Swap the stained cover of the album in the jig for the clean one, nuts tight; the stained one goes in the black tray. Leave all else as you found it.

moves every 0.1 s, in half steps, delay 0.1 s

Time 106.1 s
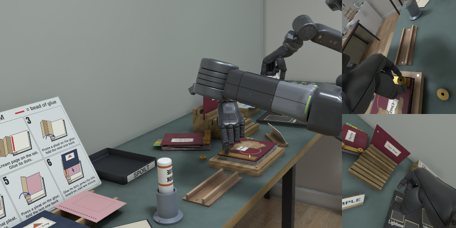C515 R591576616500600500419500558020t515522624i515571625m506543574r490540566l478539560e683557615 L536609539500600500489500599010t515471624i516436625m506456574r490460566l479461559e525547491

L502498498502408500500t503470488i505529487m500500497l501500497e485510481
L502498496502396500500t504473489i505525489m500500497r500500497
L500496496500394500500t503474490m500500497r500500497l501499498e470508450
L500498498500392500500t503476491i504523491m500500497l500500498
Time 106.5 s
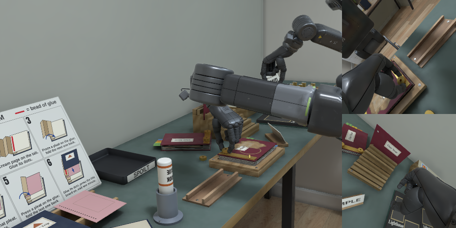C515 R591576616500600500419500558020t515522624i515571625m506543574r490540566l478539560e683557615 L536609539500600500425500566008t514470624i515438625m506456570r491460562l479461556e520549483

L500498498500392500500t503479493i503520493m500500497r500500497l500500498e468498424
L500496496502394500500t503481494i503518494m500500497l500500498
L500498496502394500500t504484495i503516495m500500497r499500497l500499498e475488410
L500498496502394500500t503486496i502514495m500500497r499499498l500499498
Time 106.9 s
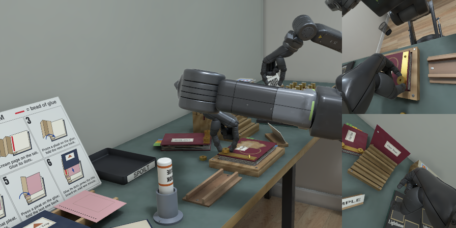C515 R591576616500600500419500558020t515522624i515571625m506543574r490540566l478539560e683557615 L536609539500600500400500491008t514470624i515437625m506456566r490460559l479460553e513547465

L500498496502392500500t503488497i502513496m500500497e493466406
L500498496502394500500m500499498r500499499l500499499
Re500496500 L500498496500398500500t503485495i503515495r500499499l500499499e514438441
L502498498500408500500t503484495r500499499
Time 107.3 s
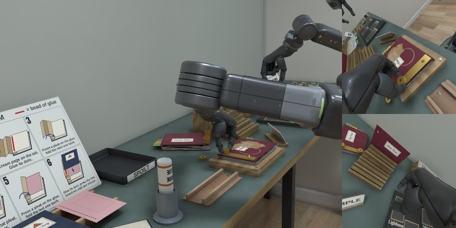C515 R591576616500600500419500558020t515522624i515571625m506543574r490540566l478539560e683556614 L536609539500600500430500429009t515470624i515437625m506455563r490459557l478459552e513541451

L502496498502430502500i502516495r500499499
L504498498502452502500t503482495i502518494r500499499e533426508
L502498498500462502500t503481494i502519493r500498499
L502498498500464500500i503518494
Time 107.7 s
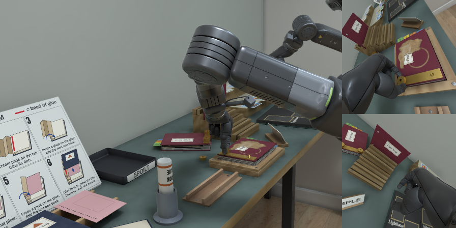C515 R591576616500600500419500558020t515522624i515571625m506543574r490540566l478539560e683557614 L536609539500600500475500403009t515470624i515437625m506455563r490457556l478459551e520522449

L500498496500462500500t503482494i503517494e557418544
L500498496500464502500t503483495i503516495e551434542
L502498496498470502500t503486496i502514496e530466524
L502498496500474498500t502489497i501511497e515486511
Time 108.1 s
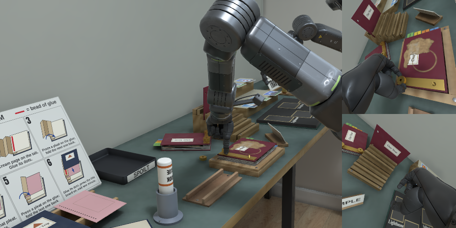C515 R591576616500600500419500558020t515522624i515571625m506543574r490540566l478539560e683556614 L536609539500600500500500400009t515470624i516437625m506455563r490457556l478459551e530509456

L500498496500476498500
L500498498500476500500t502494499i500507498
L500498498500476500500e473530482
L500498498500476500500t502494499i501506499m500500501r500501501
